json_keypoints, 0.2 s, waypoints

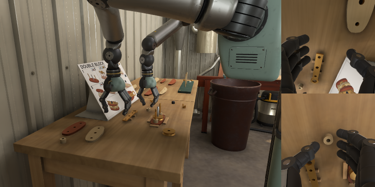R 518 -87 46, -4 -1 -100, -97 -25 4, 32, tips 0 -25 145, 23 24 147, 0 24 147, -23 24 147. L 526 179 82, -2 -2 -100, 93 37 -3, 71, tips 0 45 145, 23 -42 147, 0 -44 147, -23 -42 147. Base. Camera -8 820 361, 52 -82 -24, -85 -53 0
{"right": {"points": [522.5, -85.7, 166.0, 542.4, -80.1, 45.0, 492.6, -93.1, 47.2], "thumb": [0.0, -25.3, 145.1], "index": [23.0, 23.9, 146.7], "middle": [0.0, 23.9, 146.9], "ring": [-23.0, 23.9, 146.7]}, "left": {"points": [528.7, 181.0, 201.7, 568.0, 195.6, 80.4, 483.5, 162.1, 83.1], "thumb": [0.0, 44.8, 145.0], "index": [23.0, -42.5, 146.8], "middle": [0.0, -43.8, 147.0], "ring": [-23.0, -42.2, 146.9]}, "base": [0.0, 0.0, 0.000]}

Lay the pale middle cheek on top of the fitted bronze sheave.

{"right": {"points": [521.7, -86.4, 165.8, 542.7, -80.1, 45.1, 493.2, -93.0, 46.6], "thumb": [0.0, -24.6, 144.7], "index": [23.0, 23.1, 146.6], "middle": [0.0, 23.2, 146.9], "ring": [-23.0, 23.1, 146.6]}, "left": {"points": [551.5, 275.2, 180.6, 591.5, 290.5, 59.5, 506.5, 256.4, 61.8], "thumb": [0.0, 45.0, 145.6], "middle": [0.0, -43.5, 147.0], "ring": [-23.0, -42.6, 146.9]}, "base": [0.6, -0.4, 0.000]}
